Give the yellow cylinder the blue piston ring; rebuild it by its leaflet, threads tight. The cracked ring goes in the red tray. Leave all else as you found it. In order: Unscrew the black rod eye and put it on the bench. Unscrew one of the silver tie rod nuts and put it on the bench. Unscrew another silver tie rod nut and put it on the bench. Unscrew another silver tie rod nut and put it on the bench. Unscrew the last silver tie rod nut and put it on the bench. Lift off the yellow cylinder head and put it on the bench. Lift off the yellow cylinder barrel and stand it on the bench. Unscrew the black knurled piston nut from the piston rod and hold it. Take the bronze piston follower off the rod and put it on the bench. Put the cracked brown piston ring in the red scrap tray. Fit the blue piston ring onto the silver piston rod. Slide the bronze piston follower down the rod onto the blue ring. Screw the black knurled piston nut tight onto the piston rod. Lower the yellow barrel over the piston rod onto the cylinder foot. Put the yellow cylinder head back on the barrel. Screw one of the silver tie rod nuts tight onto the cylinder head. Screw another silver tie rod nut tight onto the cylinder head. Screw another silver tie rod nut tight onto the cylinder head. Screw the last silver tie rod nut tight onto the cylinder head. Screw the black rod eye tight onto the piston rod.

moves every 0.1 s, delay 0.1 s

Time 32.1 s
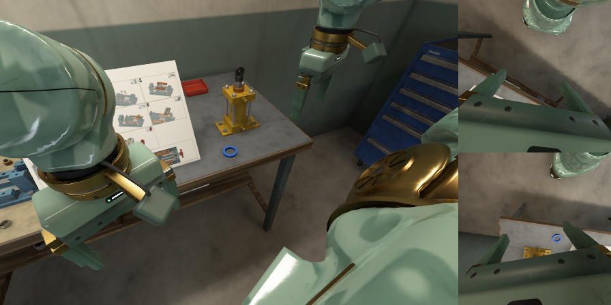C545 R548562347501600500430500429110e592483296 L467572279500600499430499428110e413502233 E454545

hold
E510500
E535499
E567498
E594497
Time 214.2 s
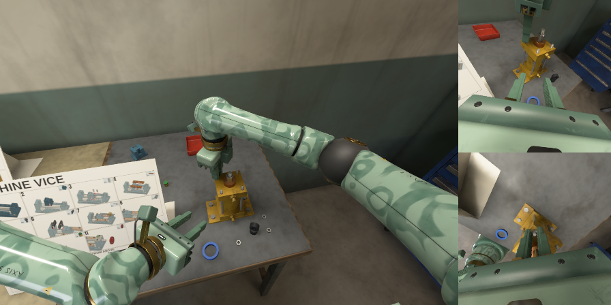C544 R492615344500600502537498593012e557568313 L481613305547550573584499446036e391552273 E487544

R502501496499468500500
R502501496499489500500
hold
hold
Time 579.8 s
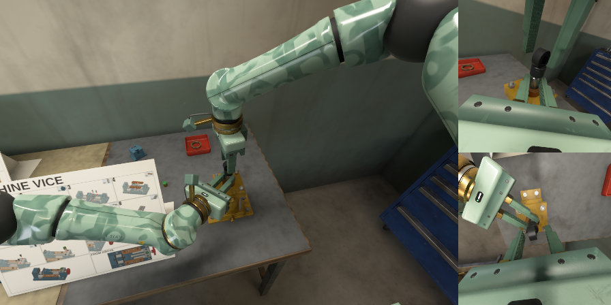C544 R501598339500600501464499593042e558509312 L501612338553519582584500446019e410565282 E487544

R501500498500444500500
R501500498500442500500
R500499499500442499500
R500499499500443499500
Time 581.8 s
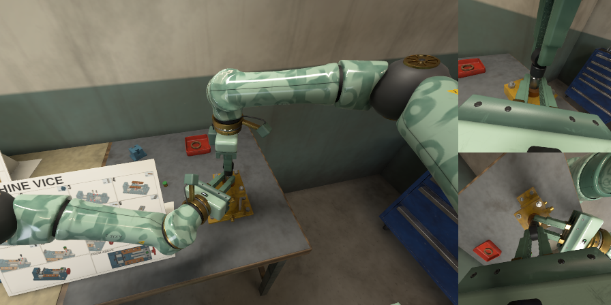C544 R501599338500600499481499402014e568533318 L501612338553519582584500446019e410565282 E487544

R500499501501560500500
R500499501501559500500
R500498501501560500500
R499498501502560501500
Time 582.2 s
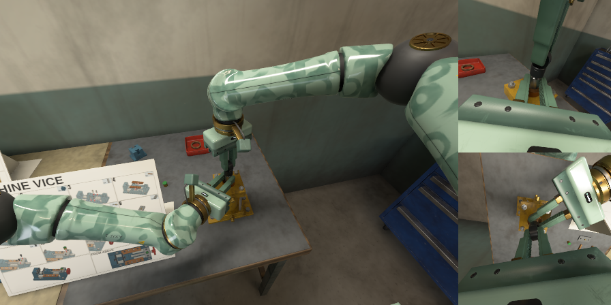C544 R501599338500600499411499454014e567526317 L501612338553519582584500446019e410565282 E487544

R499498501502559501500
R499498501502560501500
R499498502502559500500e490478494
R499498502502559501500
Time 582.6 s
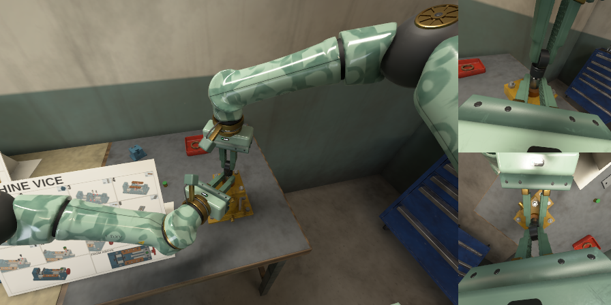C544 R501599338500600499414500550014e562516315 L501612338553519582584500446019e410565282 E487544

R499498502502559501500
R499498502502556501500
R499498502503535500500
R499498502502513500500
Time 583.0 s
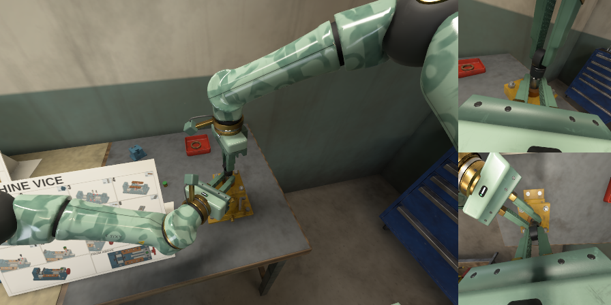C544 R501599338500600499467501594014e559511313 L501612338553519582584500446019e410565282 E487544

hold
hold
R499498502502501501528
hold
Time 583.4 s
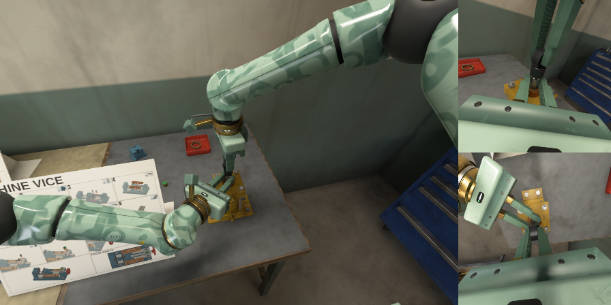C544 R501599338501600499471501596016e558510313 L501612338553519583584500446019e410565282 E487544

hold
hold
R500499499501496500500
R500499499500475500500
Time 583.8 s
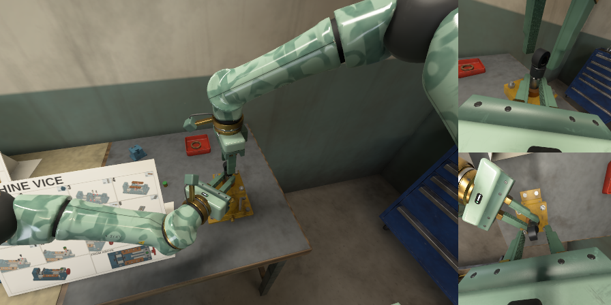C544 R501599339500600501469499595042e558509312 L501612338553519582584500446019e410565282 E487544

R500500499500453500500
R501500500500445500500e511517506
R500500499500443499500
R500499498500442499500
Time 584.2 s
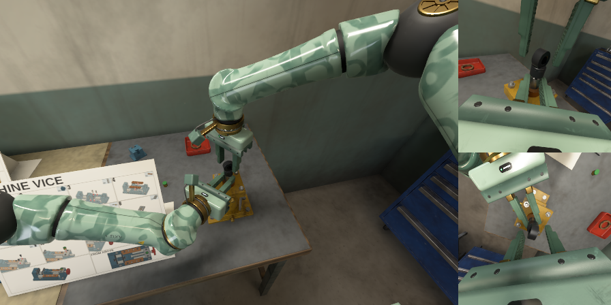C544 R501599339499600501416499555042e562515314 L501612338553519582584500446019e410565281 E487544

R500499498500442500500
R500500499500442500500
R501500499500442500500
R500500499500442500500
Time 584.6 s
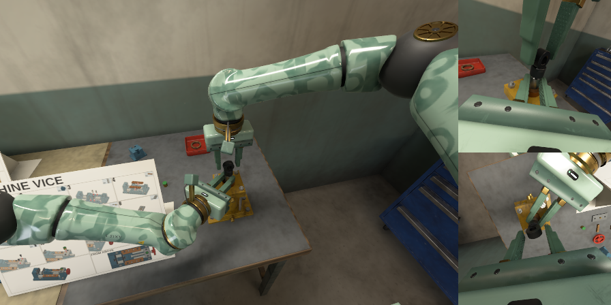C544 R501599338499600500405499468042e566523316 L501612338553519582584500446019e410565281 E487544

R500500498500442499500
R500500498500442499500
R500500499500443500500
R500500499500443500500
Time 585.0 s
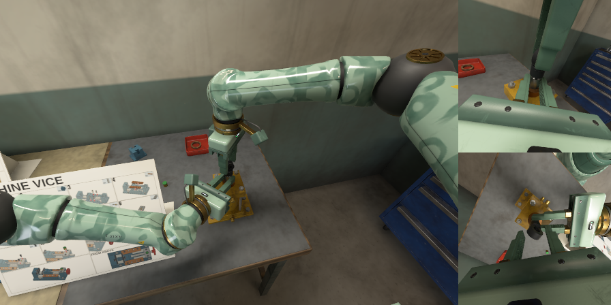C544 R501599338499600500466499406042e568531317 L501612338553519582584500446019e410565281 E487544

R501500499500446500466
R500499499500466500500
R500499499
hold
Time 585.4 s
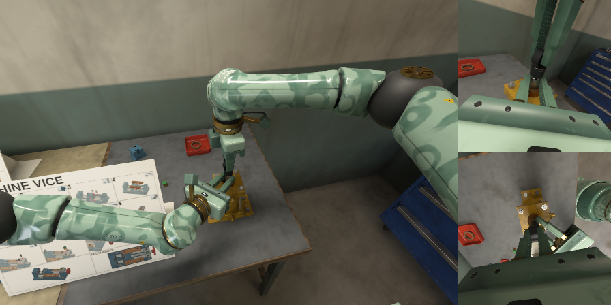C544 R501599338500600499528499404014e569537318 L501612338553519583584500446019e410565282 E487544

R500500501501505499500
R500500501501525499500
R500500501501547500500
R500499501501557500500e497481499
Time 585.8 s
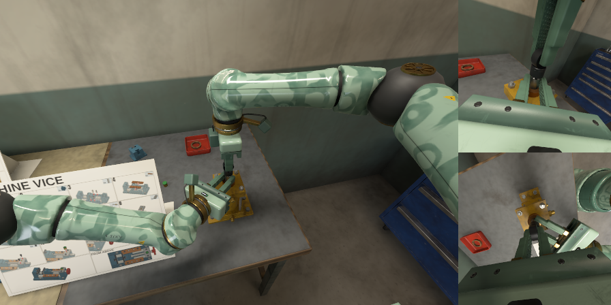C544 R501599338500600499502499400014e569536318 L501612338553519582584500446019e410565282 E487544

R499499501501559500500
R499499501501560500500
R499499501501560500500
R499499501501560501500
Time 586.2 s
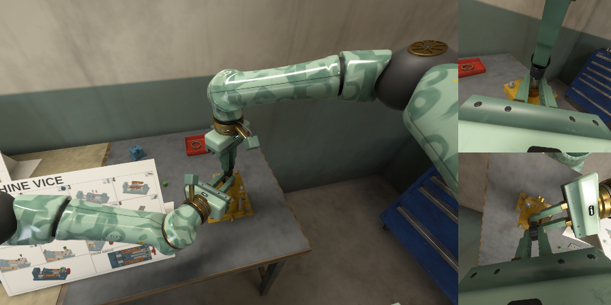C544 R501599338500600499424500435014e567529317 L501612338553519582584500446019e410565282 E487544

R499499502501560501500
R499498502501559501500
R499498502502560501500e490477495
R499498502502560501500
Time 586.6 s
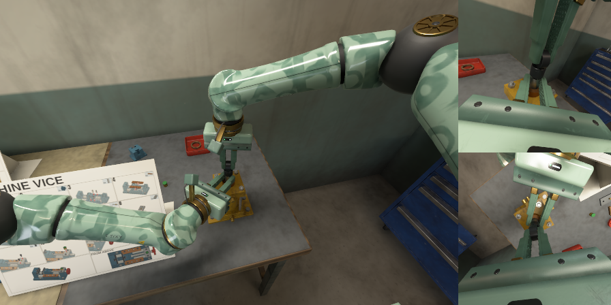C544 R501599338500600499402500519014e565521316 L501612338553519582584500446019e410565282 E487544

R499498502502559501500
R499498502502559501500
R499498502502555501500
R499498502502535500500
